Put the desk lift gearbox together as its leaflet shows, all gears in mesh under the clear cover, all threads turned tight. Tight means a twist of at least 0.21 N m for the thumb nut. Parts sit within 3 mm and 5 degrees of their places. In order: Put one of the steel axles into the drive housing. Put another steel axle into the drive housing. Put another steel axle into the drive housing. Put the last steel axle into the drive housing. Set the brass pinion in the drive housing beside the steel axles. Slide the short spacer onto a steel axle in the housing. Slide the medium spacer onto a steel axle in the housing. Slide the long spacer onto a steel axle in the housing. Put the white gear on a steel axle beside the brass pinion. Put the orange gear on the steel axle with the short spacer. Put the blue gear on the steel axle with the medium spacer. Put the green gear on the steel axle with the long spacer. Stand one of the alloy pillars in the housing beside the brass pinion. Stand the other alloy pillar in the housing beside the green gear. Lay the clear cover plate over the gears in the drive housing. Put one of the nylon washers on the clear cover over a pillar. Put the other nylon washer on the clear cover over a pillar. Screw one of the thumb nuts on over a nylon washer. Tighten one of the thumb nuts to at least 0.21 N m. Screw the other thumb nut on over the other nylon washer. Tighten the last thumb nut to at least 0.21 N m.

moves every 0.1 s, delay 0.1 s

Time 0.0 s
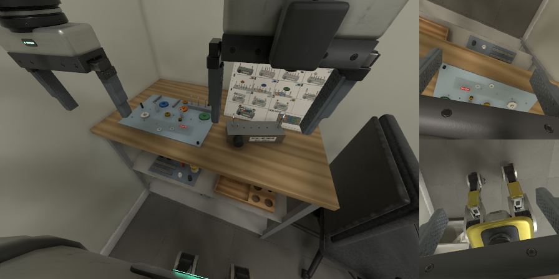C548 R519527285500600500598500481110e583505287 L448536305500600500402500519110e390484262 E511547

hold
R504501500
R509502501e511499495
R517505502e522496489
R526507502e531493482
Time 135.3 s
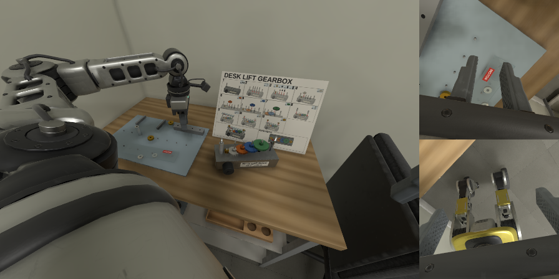C543 R566534255500600500571500429110e612503205 L476577355501600500505500400029e413525322 E545543

L451505519
L451504520e485493481
L452505520
L453505520
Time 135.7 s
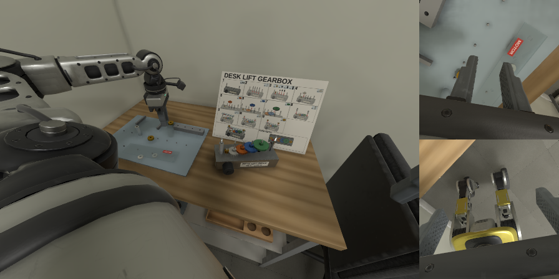C543 R566534255500600500571500429110e612503205 L455579364501600500505500400029e405521312 E545543

L451505519
L452504519
L453506519
L454508519
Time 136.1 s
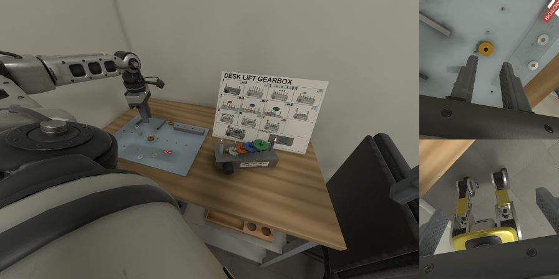C543 R566534255500600500571500429110e612503205 L434582372501600500505500400029e402519308 E545543

L458512517
L464516514e502507505
L477518510
L489516506
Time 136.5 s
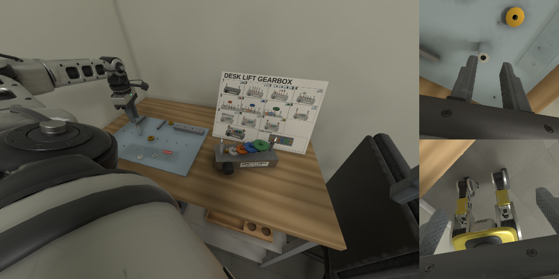C543 R566534255500600500571500429110e612503205 L417587378501600500506500400029e402520308 E545543

L496510501
L499503500
hold
hold
L501507500
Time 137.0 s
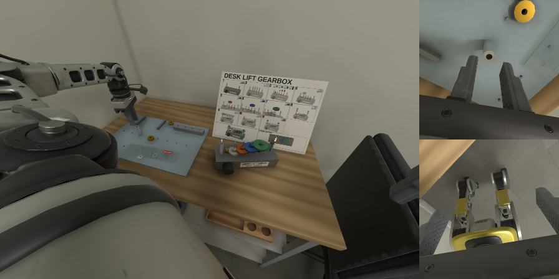C543 R566534255500600500571500429110e612503205 L415591379500600500505500400029e403521310 E545543

L501515500
L500520500
L500521500500501500500
L500519500
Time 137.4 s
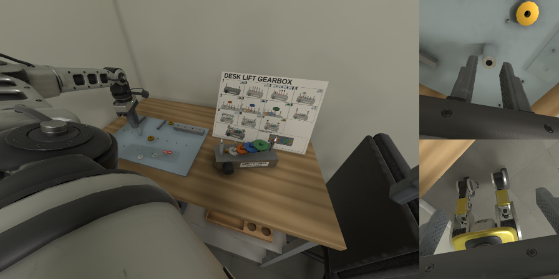C543 R566534255500600500571500429110e612503205 L415596379500600500505500400029e404521311 E545543

L500515500
L500508500
hold
hold
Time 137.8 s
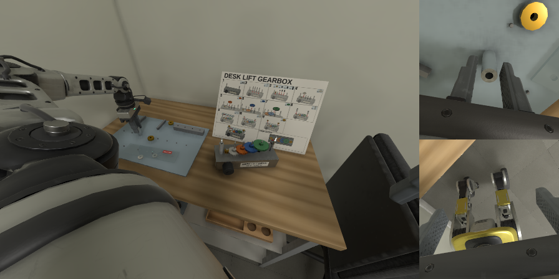C543 R566534255500600500571500429110e612503205 L415603379500600500505500400029e405522312 E545543

L500500500500500500471
hold
hold
hold
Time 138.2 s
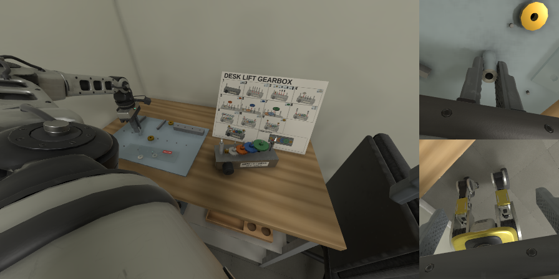C543 R566534255500600500571500429110e612503205 L415603379500600500505500400016e405522313 E545543

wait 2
L500492500
L501483500
L505476498
L511474497
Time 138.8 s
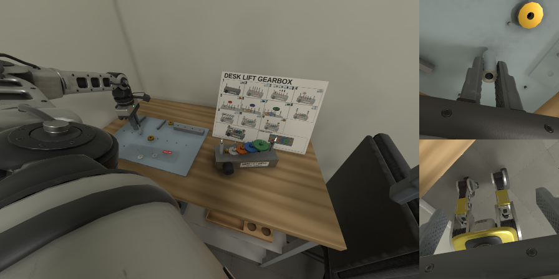C543 R566534255500600500571500429110e612503205 L416598379500600500505500400016e404521312 E545543

L525475494
L539479490
L547483488
L550485488
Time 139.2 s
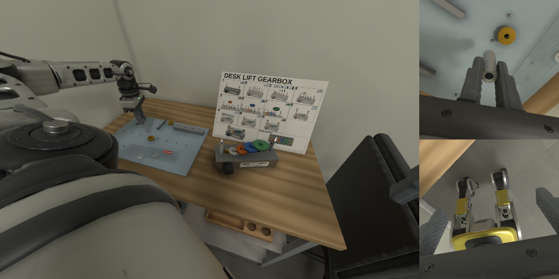C543 R566534255500600500571500429110e612503205 L428588376500600500505500400016e403519309 E545543

L551487487e506508510
L551488487
L551487488
L551487487
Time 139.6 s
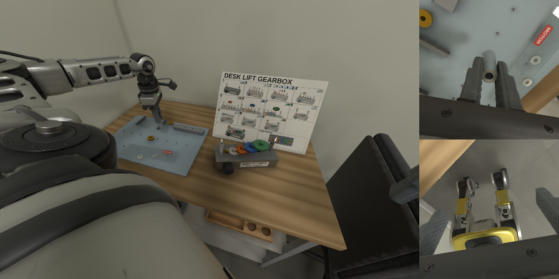C543 R566534255500600500571500429110e612503205 L450582371500600500505500400016e405522313 E545543

L551487487
L551487487
L551487487
L551488487
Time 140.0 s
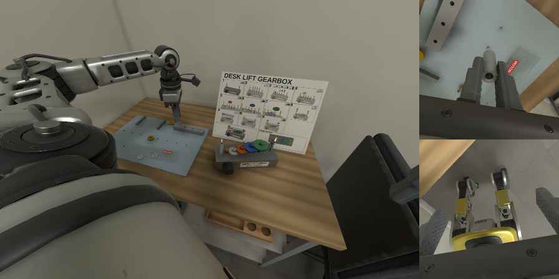C543 R566534255500600500571500429110e612503205 L472576365500600500505500400016e413525321 E545543

L552488488
L552488488
L552489487
L552490487
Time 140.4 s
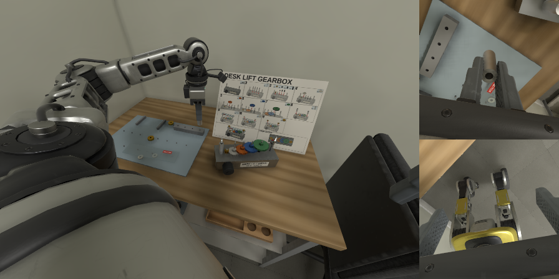C543 R566534255500600500571500429110e612503205 L495571360500600500505500400016e427530332 E545543

L552492487e546503518
L552493487500499500500e548500515
L552495487
L552497487e548497508
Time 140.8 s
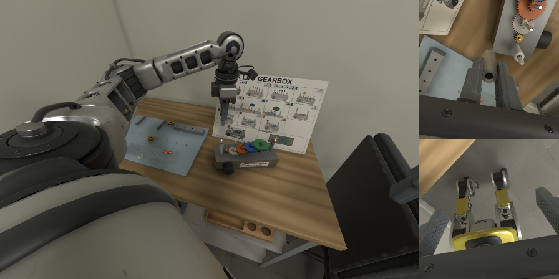C543 R566534255500600500571500429110e612503205 L517567354500600500506500400016e446532340 E545543

L552498487e548491505
L553497487
L553497487
L552498487e548489494
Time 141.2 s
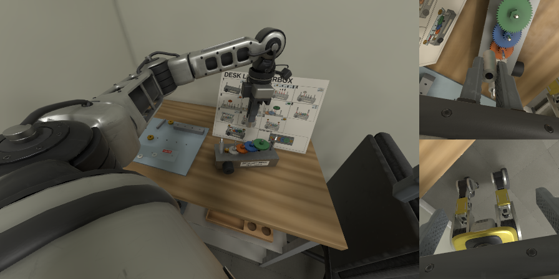C543 R566533255500600500571500429110e612502205 L540565348499600500506500400016e468528342 E545543

L550500488e546488491
L545502489e541493489
L530510492
L516513496
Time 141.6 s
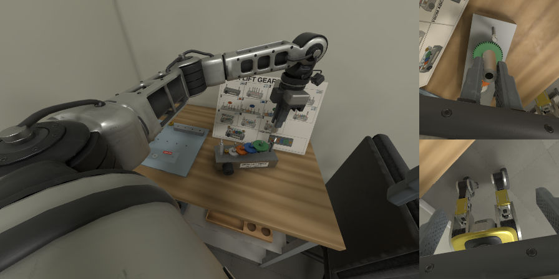C543 R566535255500600500571500429110e612503205 L560568343499600500506500400016e488527338 E545543

L505510499
hold
L500500500
hold
L500501500
L500504500
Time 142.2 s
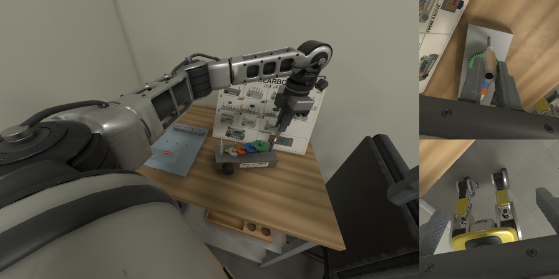C543 R566535255500600500571500429110e612503205 L563571343500600500506500400016e492528337 E545543

L500507500
L500507500
L500507500
L500510500
